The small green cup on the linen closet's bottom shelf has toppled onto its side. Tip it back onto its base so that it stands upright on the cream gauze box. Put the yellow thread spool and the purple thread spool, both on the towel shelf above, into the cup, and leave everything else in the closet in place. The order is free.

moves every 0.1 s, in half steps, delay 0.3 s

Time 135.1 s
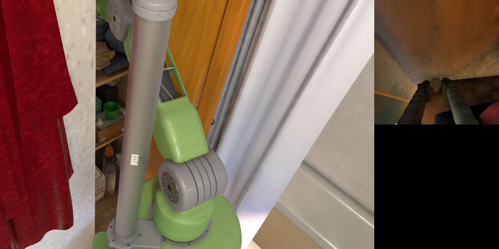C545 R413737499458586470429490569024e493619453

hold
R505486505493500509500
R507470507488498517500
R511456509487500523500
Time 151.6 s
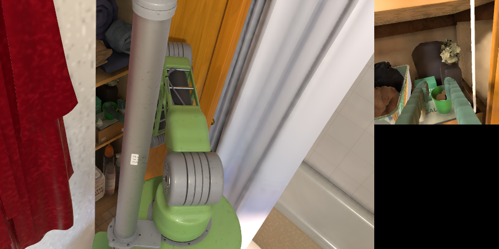C545 R475787547442537573579501561043e524657480

R517476462484498486500
R507488479
R501496494
hold
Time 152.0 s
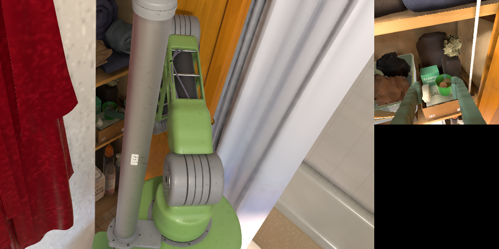C545 R480779535449556565579500562078e524635473

hold
hold
hold
hold
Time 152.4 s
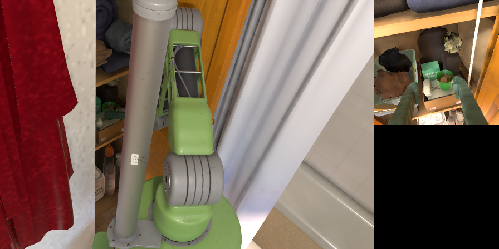C545 R481779533450559564578500562080e524634473

hold
hold
hold
hold
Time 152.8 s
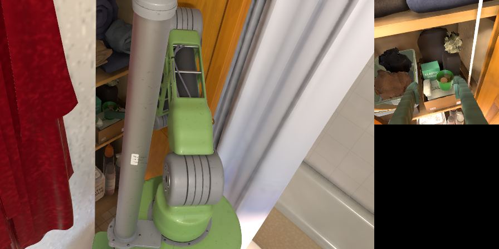C545 R481778533450558564578500562080e524634473

hold
hold
hold
hold
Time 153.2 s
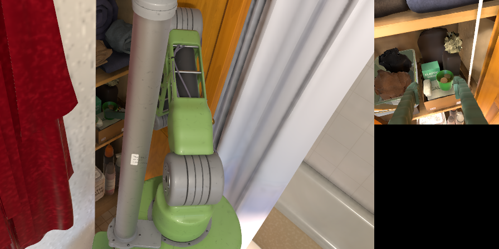C545 R481778533450558564578500562080e524634473

done
